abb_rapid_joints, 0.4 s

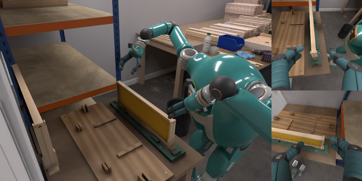R joints 100 128 -66 137 111 -46 100, 416 -316 235, 63 32 -71, 45 -89 0, 72, tips 0 -44 146, 12 43 147, -12 48 147. L joints 71 85 -19 130 -57 71 -106, 355 128 233, 6 -66 -75, -100 -10 0, 73, tips 0 44 145, 12 -43 147, -12 -50 147. Torso joints 437. Base. Camera 753 637 676, -33 -80 -50, -93 38 0
T_ROB_R: MoveAbsJ [99.8,128.2,-66.1,136.6,110.6,-45.6,99.6], vmax, fine, tool0;
T_ROB_R: g_MoveTo 72.4;
T_ROB_R: Set_thumb [0.0,-43.9,145.6];
T_ROB_R: Set_index [11.5,42.8,146.5];
T_ROB_R: Set_middle [-11.5,48.4,146.6];
T_ROB_L: MoveAbsJ [70.8,84.6,-18.6,129.9,-56.7,71.4,-106.5], vmax, fine, tool0;
T_ROB_L: g_MoveTo 73.2;
T_ROB_L: Set_thumb [0.0,43.8,145.3];
T_ROB_L: Set_index [11.5,-42.7,146.6];
T_ROB_L: Set_middle [-11.5,-50.4,146.8];
Set_torso [436.7];
Set_base [0.0,0.0,0.0];

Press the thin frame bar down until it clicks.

T_ROB_R: MoveAbsJ [104.1,136.8,-68.8,135.7,122.2,-50.0,86.2], vmax, fine, tool0;
T_ROB_R: g_MoveTo 70.7;
T_ROB_R: Set_thumb [0.0,-43.7,145.5];
T_ROB_R: Set_index [11.5,43.3,146.5];
T_ROB_R: Set_middle [-11.5,43.5,147.1];
T_ROB_L: MoveAbsJ [58.3,92.7,-9.0,124.7,-47.9,69.6,-117.6], vmax, fine, tool0;
T_ROB_L: g_MoveTo 70.6;
T_ROB_L: Set_thumb [0.0,44.4,145.1];
T_ROB_L: Set_index [11.5,-43.2,146.5];
T_ROB_L: Set_middle [-11.5,-43.4,146.8];
Set_torso [437.9];
Set_base [-0.1,0.1,0.0];
